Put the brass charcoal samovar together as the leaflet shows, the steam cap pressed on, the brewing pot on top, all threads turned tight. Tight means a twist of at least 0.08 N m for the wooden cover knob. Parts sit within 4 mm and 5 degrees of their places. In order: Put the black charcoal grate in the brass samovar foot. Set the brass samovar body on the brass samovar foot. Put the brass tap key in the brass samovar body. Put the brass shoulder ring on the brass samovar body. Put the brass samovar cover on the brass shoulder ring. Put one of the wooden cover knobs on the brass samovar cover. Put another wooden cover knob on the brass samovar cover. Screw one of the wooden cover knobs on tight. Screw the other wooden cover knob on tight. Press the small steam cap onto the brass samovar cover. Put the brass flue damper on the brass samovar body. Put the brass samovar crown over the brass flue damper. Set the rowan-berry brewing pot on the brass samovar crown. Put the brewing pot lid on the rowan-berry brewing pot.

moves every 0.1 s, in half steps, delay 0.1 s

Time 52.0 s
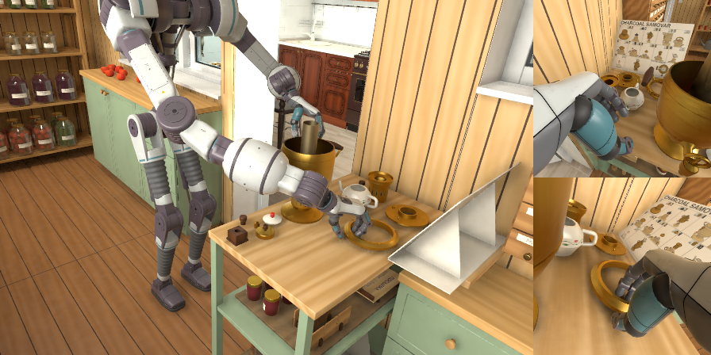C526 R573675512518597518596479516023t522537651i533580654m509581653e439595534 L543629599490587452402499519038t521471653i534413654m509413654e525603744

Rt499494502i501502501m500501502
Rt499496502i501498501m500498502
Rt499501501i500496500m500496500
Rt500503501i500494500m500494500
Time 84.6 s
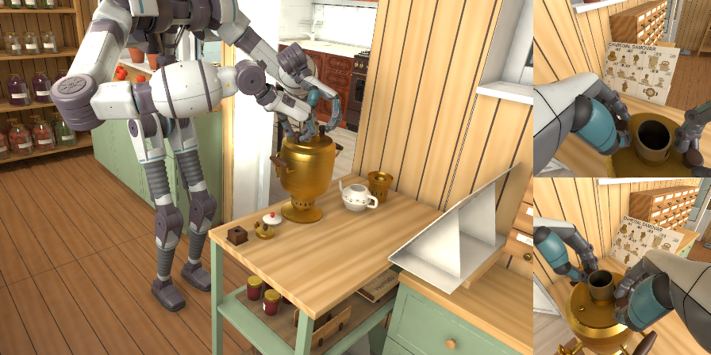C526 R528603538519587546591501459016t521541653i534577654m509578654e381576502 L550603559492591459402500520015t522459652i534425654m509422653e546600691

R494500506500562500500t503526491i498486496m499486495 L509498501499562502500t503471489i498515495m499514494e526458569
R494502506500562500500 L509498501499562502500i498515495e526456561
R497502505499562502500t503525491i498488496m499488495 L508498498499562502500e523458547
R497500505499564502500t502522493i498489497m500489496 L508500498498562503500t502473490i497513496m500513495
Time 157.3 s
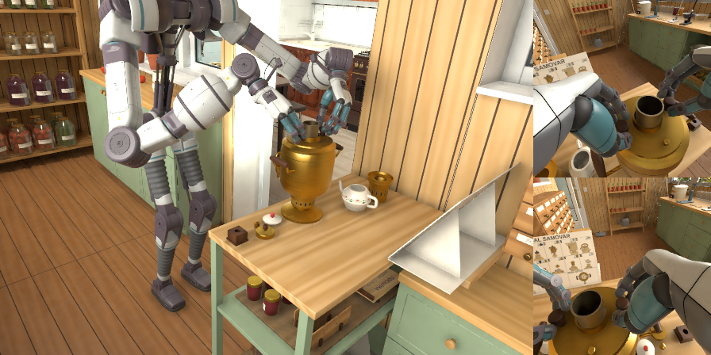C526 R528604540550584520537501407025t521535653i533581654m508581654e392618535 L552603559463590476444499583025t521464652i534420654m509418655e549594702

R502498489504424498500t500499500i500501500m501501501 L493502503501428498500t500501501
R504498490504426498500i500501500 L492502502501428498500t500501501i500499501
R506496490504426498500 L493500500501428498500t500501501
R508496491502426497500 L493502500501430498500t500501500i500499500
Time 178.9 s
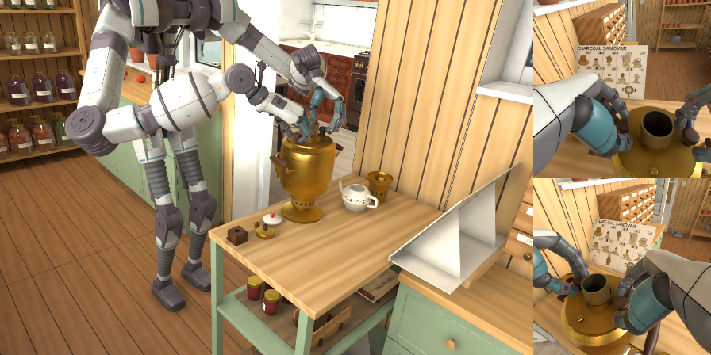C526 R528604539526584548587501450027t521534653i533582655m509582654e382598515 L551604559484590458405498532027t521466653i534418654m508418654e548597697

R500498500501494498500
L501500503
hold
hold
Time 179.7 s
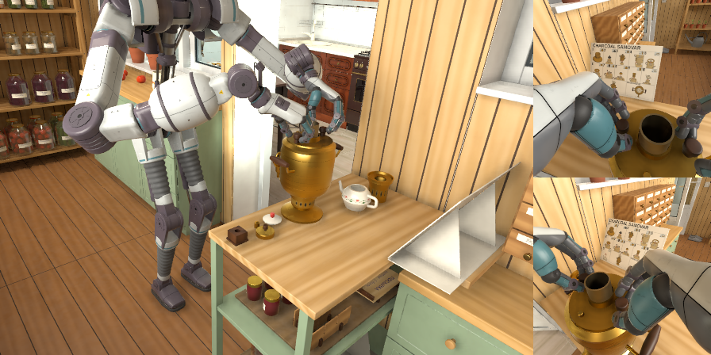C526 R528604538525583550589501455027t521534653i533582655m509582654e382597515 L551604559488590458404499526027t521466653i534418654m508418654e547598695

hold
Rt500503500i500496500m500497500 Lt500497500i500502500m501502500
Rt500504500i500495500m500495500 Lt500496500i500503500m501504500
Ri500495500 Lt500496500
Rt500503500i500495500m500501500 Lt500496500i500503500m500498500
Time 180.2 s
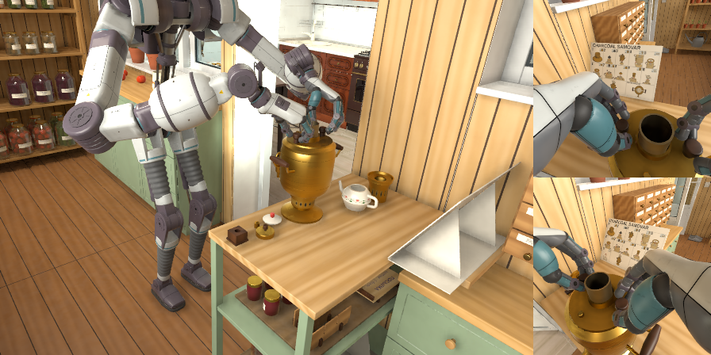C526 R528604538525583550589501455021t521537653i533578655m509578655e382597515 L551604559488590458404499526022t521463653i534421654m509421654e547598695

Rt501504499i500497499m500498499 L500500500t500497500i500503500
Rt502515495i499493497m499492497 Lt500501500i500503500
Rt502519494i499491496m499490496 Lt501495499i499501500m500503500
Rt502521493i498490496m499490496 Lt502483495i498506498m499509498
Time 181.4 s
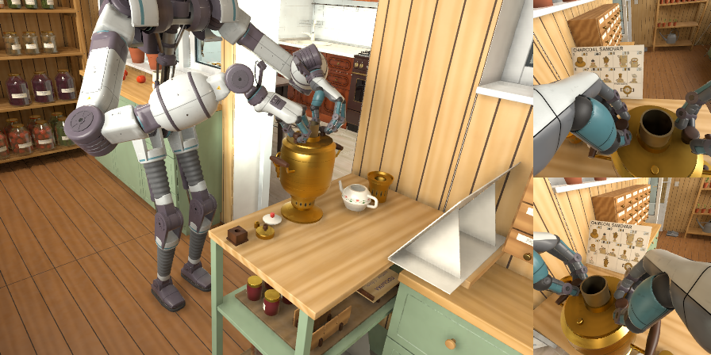C526 R528604539536583543575501434016t521540652i534576654m509577654e381602519 L551604559478590463414499550015t523458652i533423654m508423653e551592701

R496502502499536502500 L505498499499536502500
R498502503499534502500t503522493i498489496m499489496 L503498499500538500500t501471489
R498502503499534502500t503519494i498491497m499491497 L503500499500538500500t501473489i498514495m500511495
R500502504499536502500t504521493i498490496m499490496e524522522 L503500499499536502500t500474490m500510496
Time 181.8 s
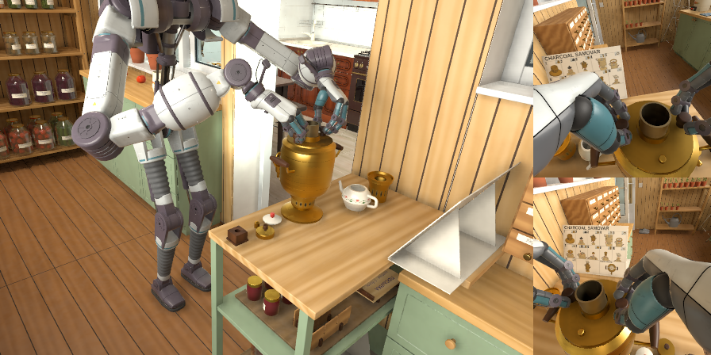C526 R527604539545583532556502417016t520540652i534575654m509577654e384608523 L552604559469591471429499571015t523458653i534423654m509423653e553588705

R500502504500536500500t505523492i497489496m500488495 L503498499499536502500t499475491i498513496
R501502503500536500500t506524492 L504498498499536502500t499476491m500509496
R500502504499536502500 L504500498499538502500t498477491
R500502504497536501500 L501498498499538502500t497477492i498512496m500508497
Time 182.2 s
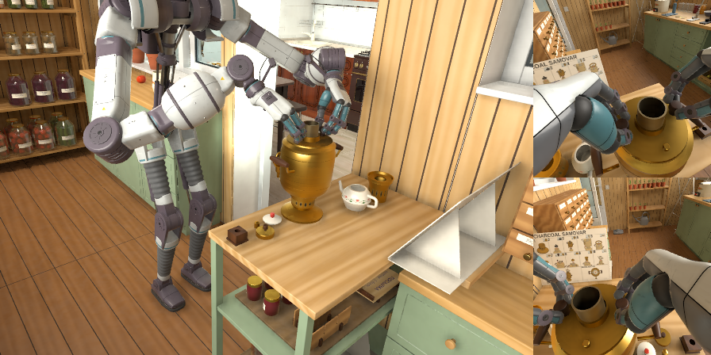C526 R527604539552583520533502406016t519540652i534575654m509578654e391612529 L552604559462590479449499586015t525458653i534423654m509424653e555584704

R501502503497528501500 L501498498500530500500t496478492m500507498
L498498499500516500500t495477491i498513496m500507498e508490495
L497498501
Rt509522493m498486494 Lt493478491
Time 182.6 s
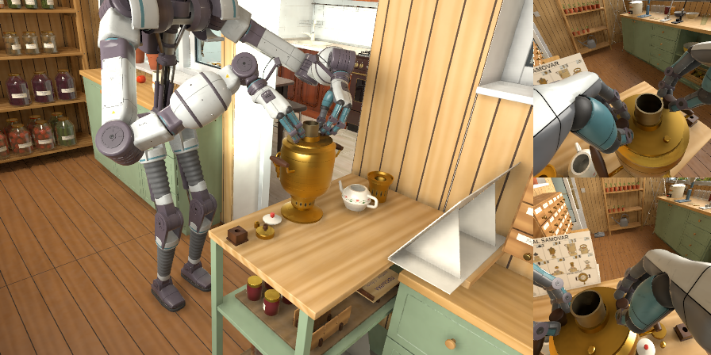C526 R527604540554583513522501402015t517541652i534575654m510578655e395615532 L552604559460590484460499592014t526458653i534422654m508424653e556583703

R502504497500502500500
hold
Rt510522493 Lt492478491
Rt505511497i499494498m500493497 Lt496489496i499507498m500504499
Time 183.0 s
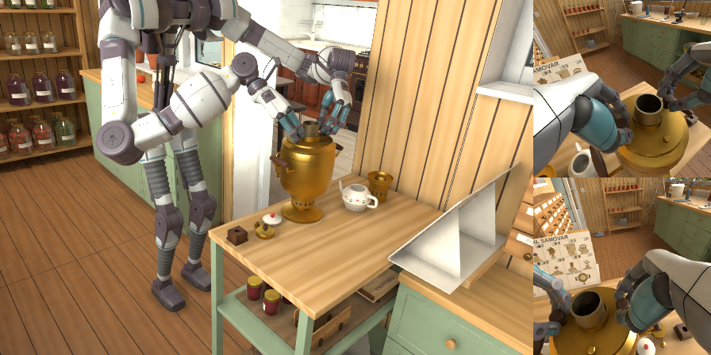C526 R527604540554583513522501402015t517541652i533575654m508578655e395615532 L552604559460590484460499592014t526457653i534422655m508424653e556583703

Rt499500500i500499500m501500500 Lt501500500i500501500m500501500
Rt500499500i500501500m500501500 Lt502501500i500500499m500500499
Rm500501500 Li500499500m500499500
R500502500t501500500i500501500m500501500 Lt501500500m500498500
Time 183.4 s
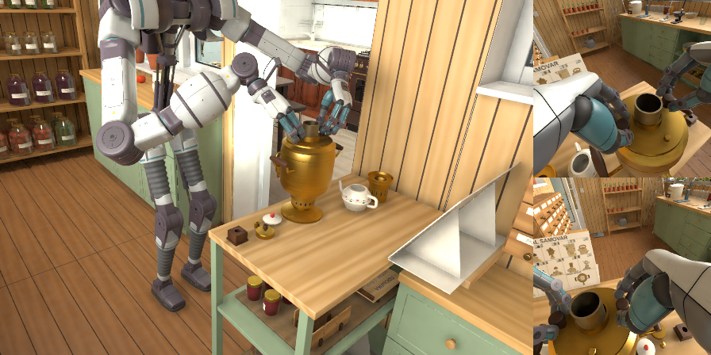C526 R527604539554583512521501402019t516538652i534576654m508579655e395615532 L552604559459590484461499592018t526460653i535420654m508423653e556583703

Ri500501500m500501500 Li500499500
Rt500498500i500504500m500504500 Lt501502500i500497500m500496500
Rt500498500 Li500498500
Rt500498500m500502500 Lt500502499
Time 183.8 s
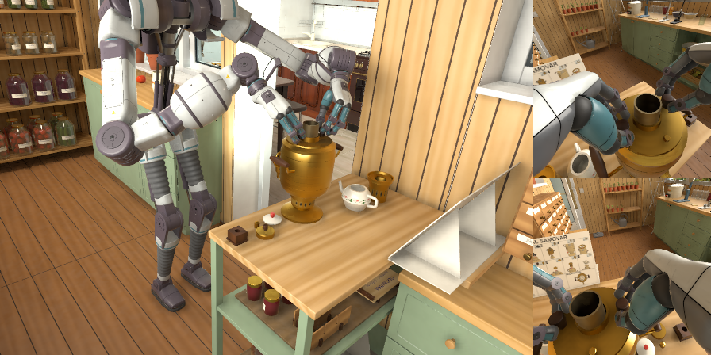C526 R527604539554583512521501402024t517537652i534580654m508583655e395615532 L552604559459590484461499592023t526462653i535418655m508419653e556582703

Rt501499500i500502500 Lt499503500i499500500
R503500499498486508500t503499501e501480479 L500500500500492500500t497503500m501500501
R507498497493464524500t504498501 L499500502500474500500t496503501
R506494494492444525500 L498498503500458500500m501500501
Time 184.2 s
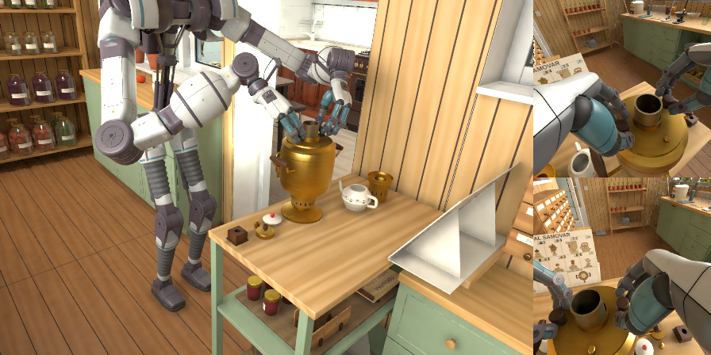C526 R528605539546587516532500405027t519535653i534582654m508583655e396611528 L552604559461590481454499589027t524465653i534418655m509418654e556583704

R504496493494428513500m501500500 L497500505500446500500t498501500
R502498492498424503500 L493500503500444500500
R500496493501430498500 L492500502498450499500
R501496494504450498500e474464470 L496500500499464497500m500499500
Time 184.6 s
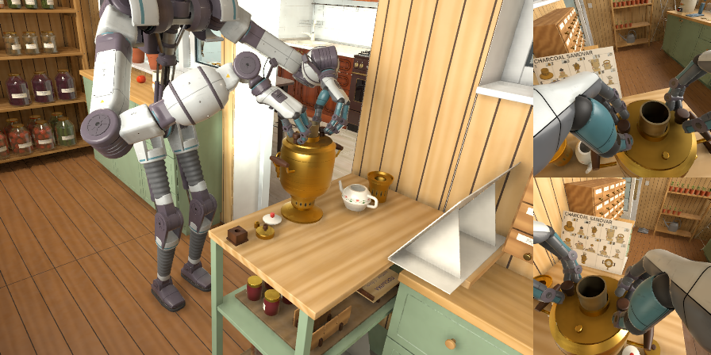C526 R528604539528591532574501432028t521534653i534582654m509583655e389601518 L551604559470590468425499566028t522466653i534418655m509418654e553587705

R502500497503476499500 L499502502501482498500
hold
hold
R499498502501500498500 L500500500
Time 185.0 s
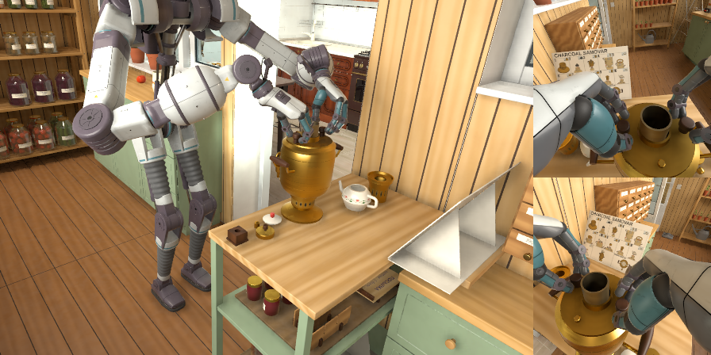C526 R528604539524590536580502441028t521534653i534582654m509583655e388599516 L552604559473590466420499560028t522466653i534418655m509417654e553589704

R498498499
hold
L498500499
hold
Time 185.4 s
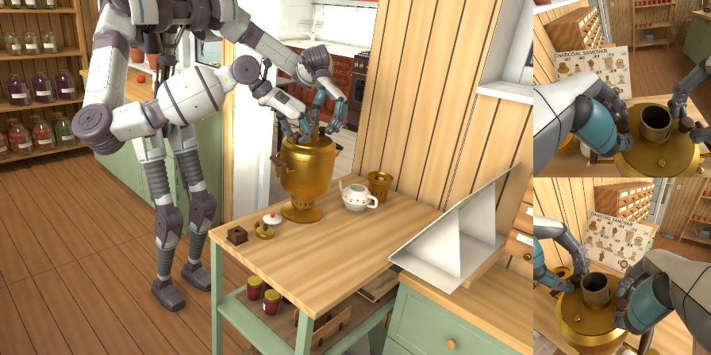C526 R528604539525590536580502441028t521534653i534582654m509583655e387599516 L551604559473590466420499560028t522466653i534418655m509417654e553589704

hold
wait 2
Rt501504500i500497500m500496500 Lt499497500i500504500m500503500
Rt501505500i500495500m500494500 Lt499496500i500505500m500504500
Li500505500m500504500
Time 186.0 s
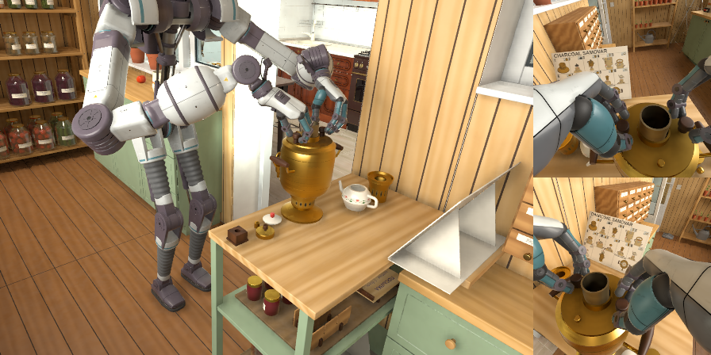C526 R528604539525590536580502441024t521536653i534580654m509581655e387599516 L551604559473590466420499560025t522465653i534420655m509419654e553589704

Rt500499500i500495500m500495500 Lt500496500i500505500m500504500
Rt501512496i499496498m499494497 Lt500496500i500501500m500504500
Rt503525491i498490496m499489494 Lt501495499i499503499m500502499
Rt504533488i498488495m499487493 Lt502482494i498509497m499507497
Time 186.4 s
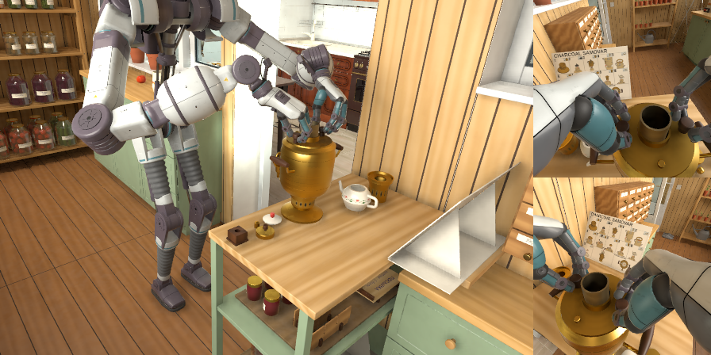C526 R528604539525590536580502441018t521538653i533575654m509577654e387599516 L551604559473590466420499560019t521462653i534423655m509422655e553589704

Rt504531488i498487495m499485493 L500500500t503471489i498515495m499512494
R500498500500508500500t504531488 L501500498500506500500t503474490
R497498501500520500500t504532488i498486495m499484493 L501500498500520500500t503474491i498516495m499513495
R495500501500528500500t503528490i498488496m499486494 L502500497500530500500i497515495
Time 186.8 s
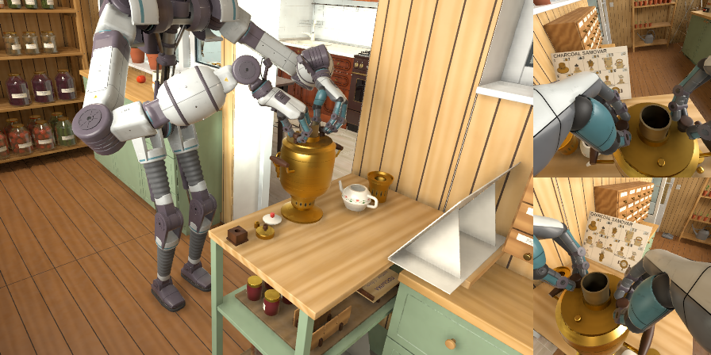C526 R528604539526590535578502438015t521540652i533575653m509577654e388600517 L551604559472590467422499562015t522459652i534424655m509423653e553588705

R496500502500532500500t504530488i498487495m499484493 L501500498500532500500t502476491
R497500501500534500500t505528490i497488496m499485493 L501500498499532502500t501477491i497513495m500510496
R497502501500534500500t506526491i498489496 L503500499499532502500t500479493i498512496m500508497
R499502502499534502500t507524492i498490497m499485494 L501500498499534502500t498480493
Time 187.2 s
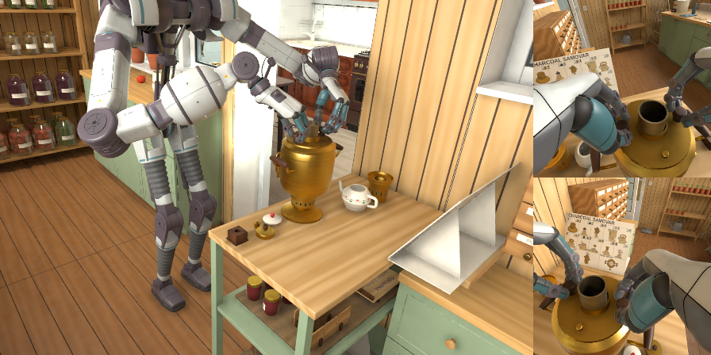C526 R527604539533590529562502422015t518541652i534575654m509578655e390604521 L551604559466590474438499579015t524459653i533424655m508425653e555584705

R499502502499534502500t508523492m499486494 L500500500502534501500m501506498
R500502500497526501500t508522493i498491497 L500500500501526503500t496481493i498512496m501505499
R501502498497514501500t509521494 L498500499499514502500m501504499
Rt511520494i498492497m499487495 Lt494482494
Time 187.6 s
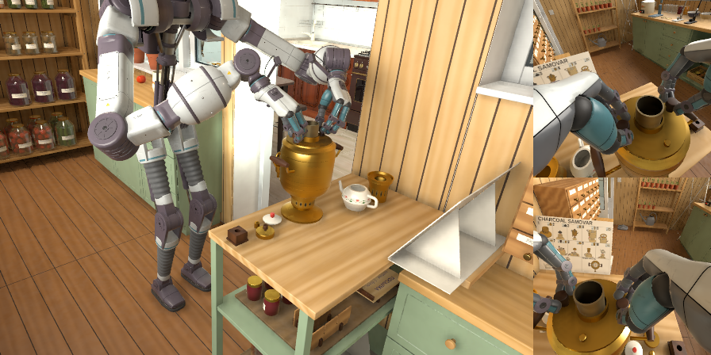C526 R527604539538590521546501411014t516541652i534574654m509578654e395607524 L552604559461590481454499589015t526460653i534423655m508426652e556582704

R501502498500502500500
Rt512519494
R501502498500500500500 L497500501
R503504499500498500500t512520494 L495500504500498500500
R504504498500498500500
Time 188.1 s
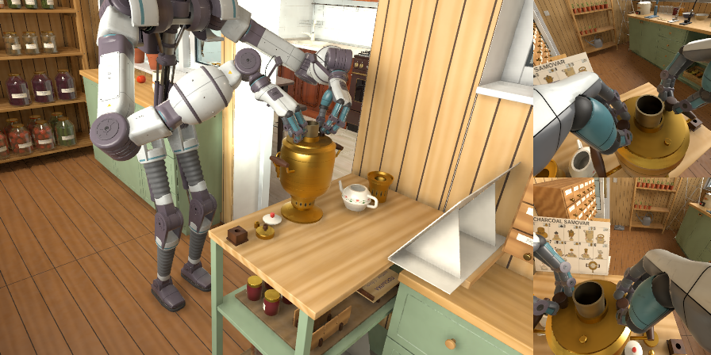C526 R527604539538590520546501411015t516541652i534574654m508578654e395607524 L552604559461590481455499589015t523459653i534422655m508426653e556582704

Rt513521493m500487494
hold
Lt496484494m500503499
Rt513522493i497491496
Rt507511497i498495498m499493497 Lt498492498i499507498m500502500
Rt499500500i500499500m499500500 Lt501500500i500501500m501500500
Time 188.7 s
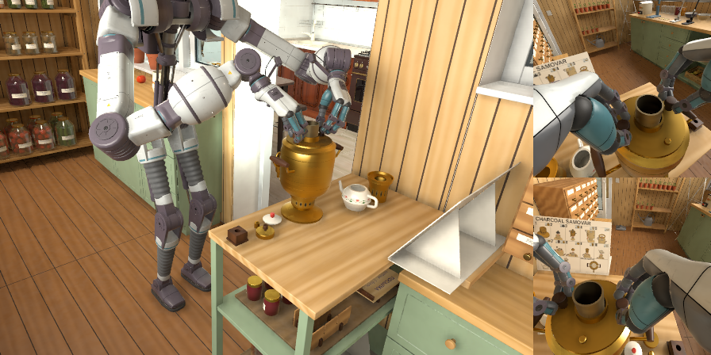C526 R527604539538590521547501412016t517540652i534575654m509577654e395607524 L552604559461590480454499589015t522459653i534422655m508425653e556583705

Rt500499500i501500500m500501500 Lt501501500i500499500
Lm500499500
Rt501500500i500501500m501501500 Lt500501500i500499500m500499500
Rt501500500i500502500m500501500 Lm500498500
Rt501497500i500505500m500504500 Lt500504500i500496500m500494500
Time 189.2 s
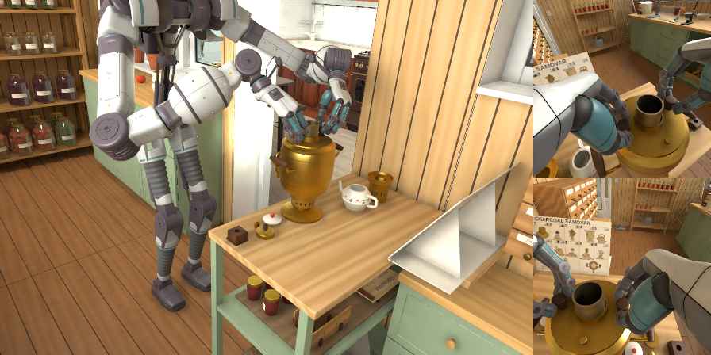C526 R528604539538590521546501411019t516538652i535576654m509579654e395607524 L552604559461590480454499589019t523461653i534420655m508424653e556582705

Ri500504500m500504500 Li499495499m500494500
Rt501497500i500502500 Li500497499m500495500
Rt502498500i500502500m500501500 Lt499502500i500499500m500499501
Rt503499501i499502500 Li500501500
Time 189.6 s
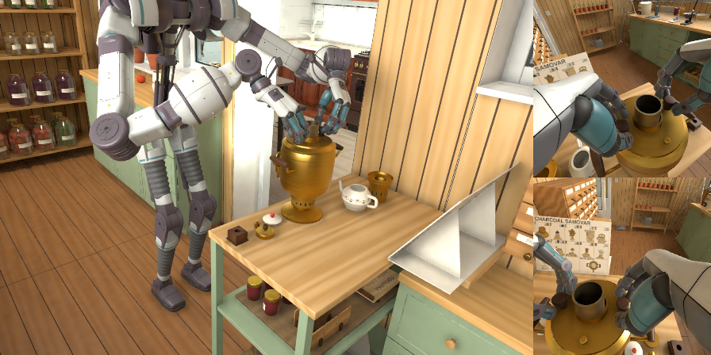C526 R528604539538590521546501411027t517535652i535580654m509583654e395607524 L551604559461590481454499589028t523465653i534416655m508418653e556583705

Rt503499501m500499500 Lt499502500m501500501
hold
Rt502499500 Li500501500
Lm500499501
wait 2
L501500503
hold
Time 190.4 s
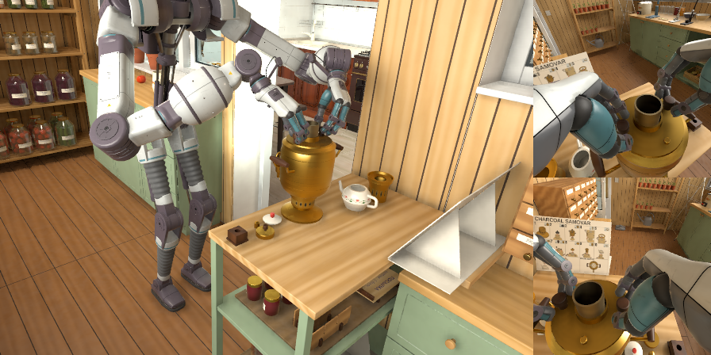C526 R528604539538590521546501411029t521533653i534582654m509583654e395607524 L551604559461590481454499589029t522467653i534417655m509417655e556583705

hold
hold
R497492498t500499500i500502500m500501500e498492492 L504494500t499501501i500499500m500499500
R493484496 L508486502
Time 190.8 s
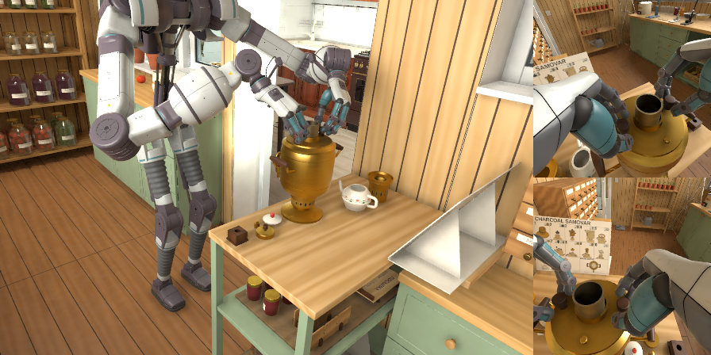C526 R527604539538590521546501411029t521533653i534582654m509583654e395606524 L552604560461590481454499589030t522467653i534417655m509417655e556582705

R490472494 L513472506
R485466493 L514466508
R485470493 L512468507
R490480496 L509478505
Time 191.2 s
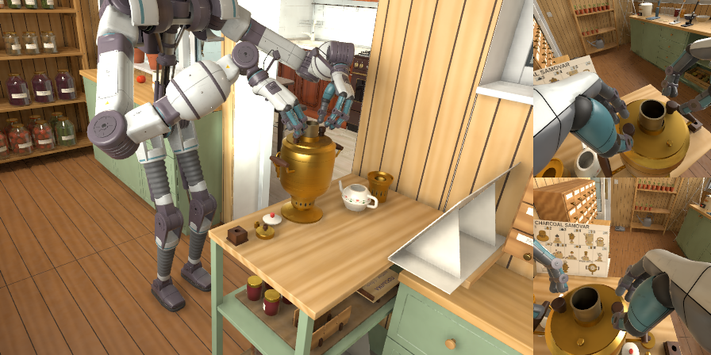C526 R525598538538590521546501411031t521532653i534584654m509583654e394604521 L554597561461590480454499589031t521468654i534416655m509416655e557580705

R497490498
hold
hold
hold
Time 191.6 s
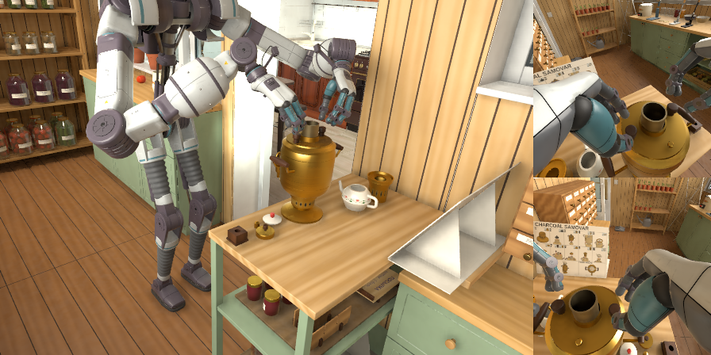C526 R524596537538590521546501411031t521532653i534584654m509583654e394604521 L555596561461590481454499589031t521468654i534416655m509416655e558579705

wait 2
Rt500499501i500502501
Rt500489502i498513503m499490493
Rt500473503i494529503m498477473
Rt501463500i491537499m499475455
Rt501466497i494532496m500485453
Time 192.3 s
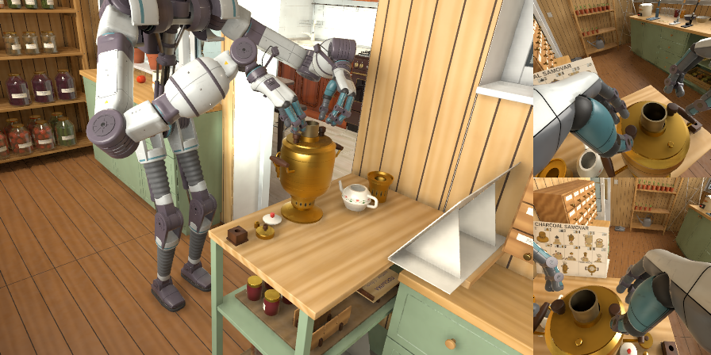C526 R524596537538590521546501411051t521514656i530605658m508565637e395603521 L555596561461590481454499589031t521468654i534416655m509416655e558579705

Rt500479496i493518496m501494467
Rt500490497m501498486
Rm501498493
Rm500499497
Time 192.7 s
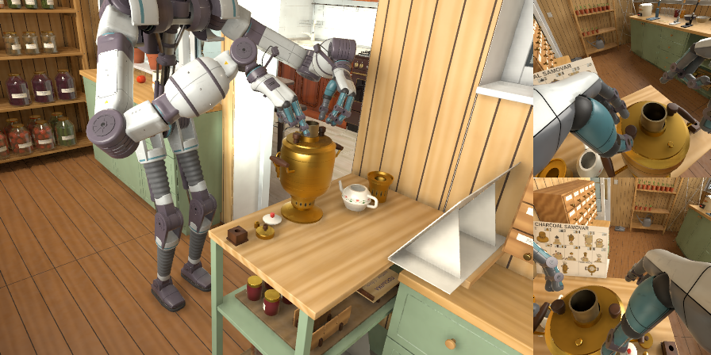C526 R524596537538590521546501411085t522487652i522630653m508555596e395603521 L555596561461590481454499589031t521468654i534416655m509416655e558579705

R494506499500502500500t500507501i500497501 L501500505
R486514496499506497500t500510502i500494502 L502500515
R471532489500512493500t500513501i500491501 L505502534
R454550486500522488500t500512501i500490501e426532521 L507502554e498482557
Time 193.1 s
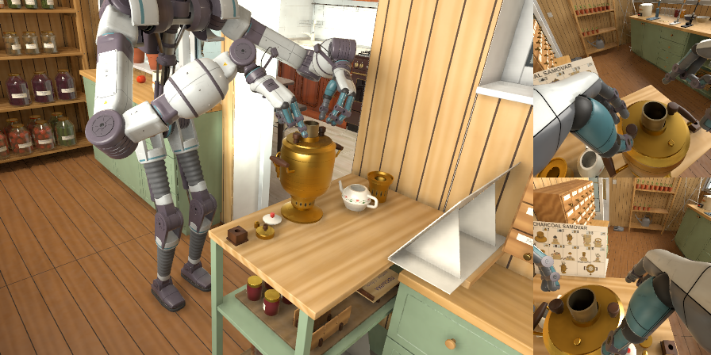C526 R523598537540590519544500410075t522494653i522625654m508554593e390606522 L555596563461590480454499589031t521468654i534416655m509416655e557578709

R440564482499528486500t500511500i500490500e407538530 L508504568
R434572481499532483500t500510500i500490500e401540540 L508502571
R431578479499534483500t500510500i500490500e399540546 L507504561502500501500
R432580477499534483500t500511500i500489500e403538551 L507504542
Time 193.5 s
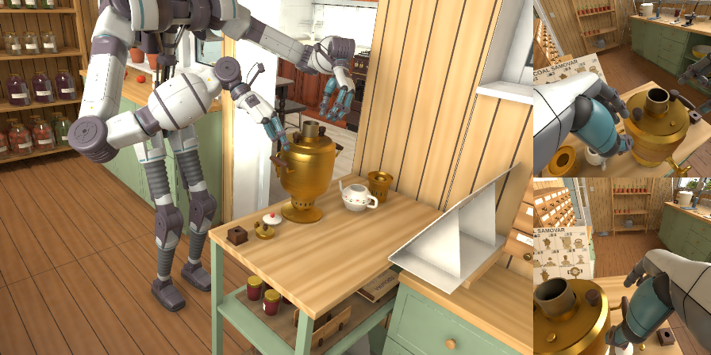C526 R511612532552585510524496403054t522508654i522611655m508554593e370614530 L557597577461590480454500589031t521468654i534416655m509416655e556573724

R435578476499534483500t500510500i500489500e408534554 L504502521
R435578476499534483500t500509500i500489500
R437578480499534483500t500508500i500489500 L500500500
R445580483499534483500t499508500i500489500e439532568
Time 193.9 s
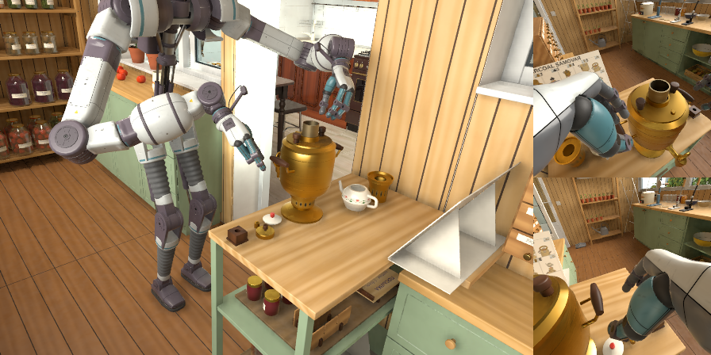C526 R497627527563578496500495400036t522520654i522597655m508554593e352620542 L558597581461590481454499589031t521468654i534416655m509416655e555572726

R460584489499534483500t500509500i500494500e461536572
R474588496499534483500t500503500i501494500e483544578
R492592505499534483500t500503500e506552586
R510596511499536483500t500502499i500495499e529556590
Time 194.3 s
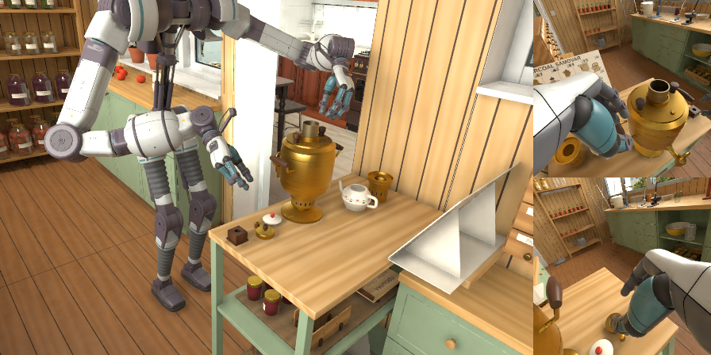C526 R489644525569569480476496403023t521528654i522588655m508554593e346628558 L558597581461590481454499589031t521468654i534416655m509416655e555572726

R521594515498536485500t501510498i501489498m500500497e548554590
R526594518498534485500t500501500i500498500m500501500e555550587
R525578517498528487500i500502500m500500501e552538572
R518556513499518490500
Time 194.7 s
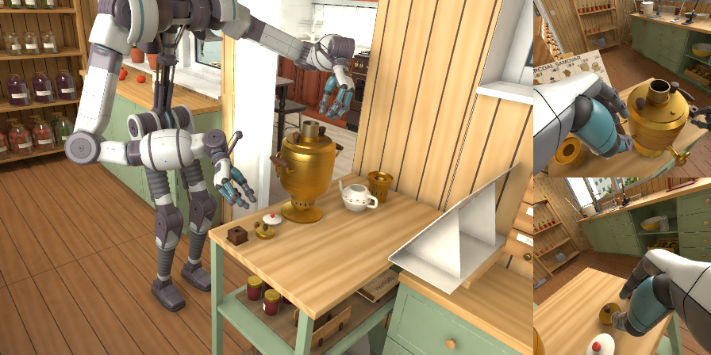C526 R493663527570561462453499412015t522532653i523582654m508554592e356638574 L558597581461590481454499589031t521468654i534416655m509416655e555572726

R511528505499510495500
R503516502
R500504500500502500500i499501501
hold
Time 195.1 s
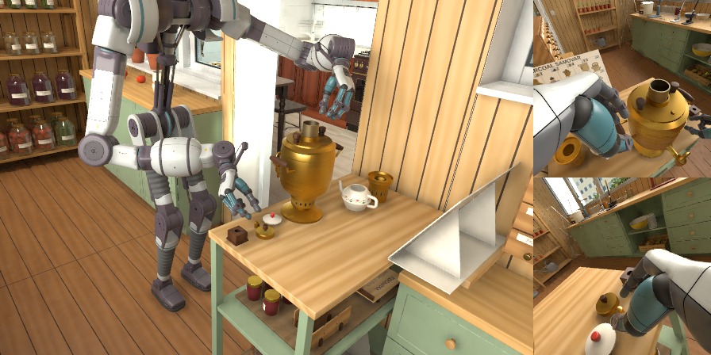C526 R495668528569558457448500415020t521530653i523586654m508554593e359640578 L558597581461590481454499589031t521468654i534416655m509416655e555572726

hold
R506510490t500505500i500497500
R510522480500502500500t500502500
R514530481t501510498i502489498m500500498
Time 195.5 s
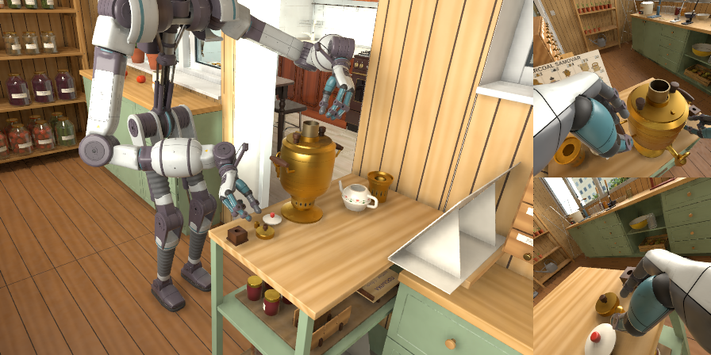C526 R496670526569558457447500415017t522532653i522585655m508554593e361640578 L558597581461590481454499589031t521468654i534416655m509416655e555572726

R516528486t500501500i501497500m500501500
R512522491t500505499i501494499
R508512495t500512497i501489497m500500497e507500493
R503506499t499500500i500499500m500500501
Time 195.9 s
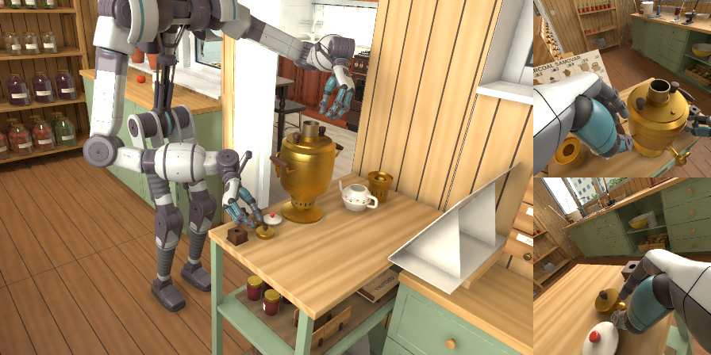C526 R499675524569558457447500415006t522539652i524576654m508555592e363640578 L558597581461590481454499589031t521468654i534416655m509416655e555572726

Rt500496501i499505501
Rt500493502i499508502m500500502
Rt500496501i499505501
Rt500501500i500499500
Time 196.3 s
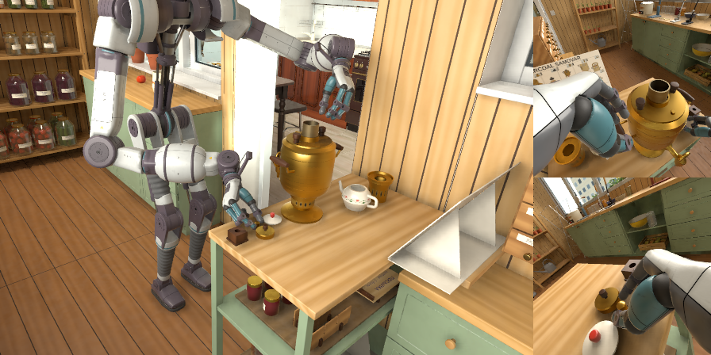C526 R499675524569558457447500415013t521534653i523582655m508555593e364640577 L558597581461590481454499589031t521468654i534416655m509416655e555572726

Rt500506500i501494500
hold
Rt500505500i501495500
Rt500501500i500498500
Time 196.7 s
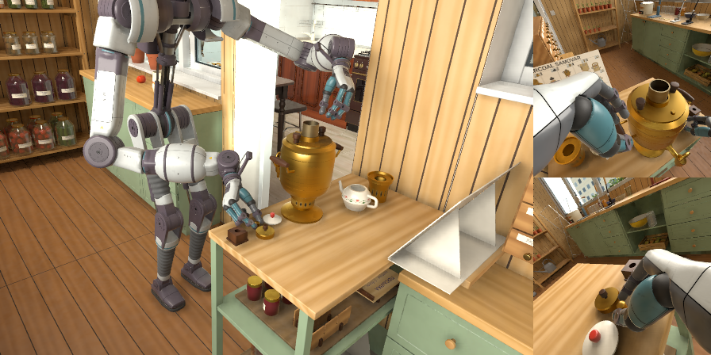C526 R499675524569558457447500415005t522540653i524576655m508554593e364640577 L558597581461590481454499589031t521468654i534416655m509416655e556572726

Rt501508498i501491498m500500498
Rt501516495i502484495m500499496
Rt502521493i503479492
Ri503481493m500500496
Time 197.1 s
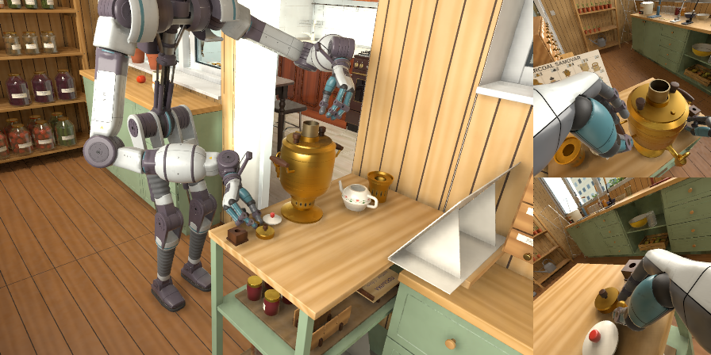C526 R499675524569558457447500415002t521542653i524574655m508554590e363640577 L558597581461590481454499589031t521468654i534416655m509416655e556572726

Ri503480493m500500496
Rt503521493m500500496
Rm500500496
Rt502519494i503481493m500500496
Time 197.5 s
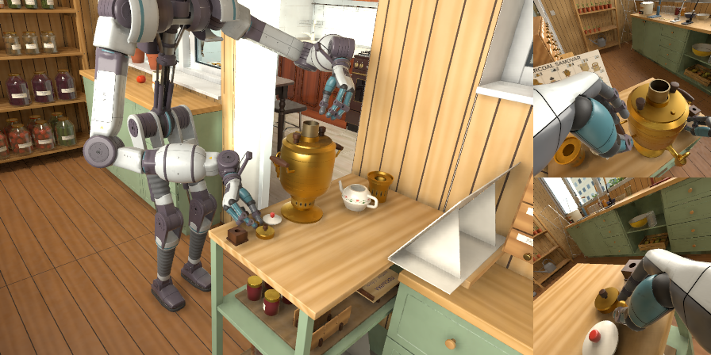C526 R499675524569558457447500415002t521542653i524574655m508554585e364640577 L558597581461590481454499589031t521468654i534416655m509416655e556572726

R500498500t502518495i503482494m500500496
R500488500t502517495i503483494m500500496
R500472500t503516495i503484494m500501497
R501448505500498500500t503515495i503485495
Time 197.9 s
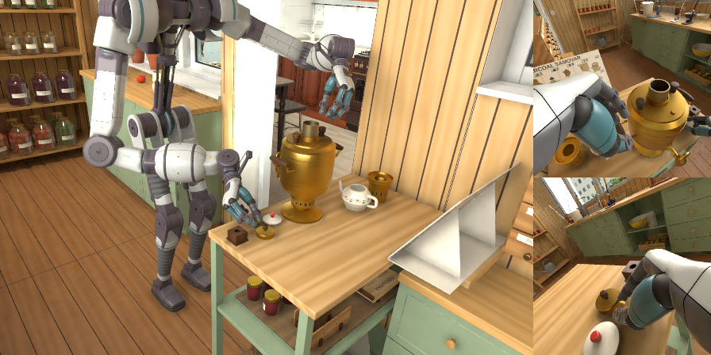C526 R499673524569558457447500415002t521542653i524574655m509555580e363640577 L558597581461590481454499589031t521468654i534416655m509416655e556572726

R502430515500496500500t502514496i502486496m500501498e495496490
R504414528500494500500e496496488
R505406538500492500500t502515496i502485495e497496489
R505402545500490500500t502514496i502486495e501498494
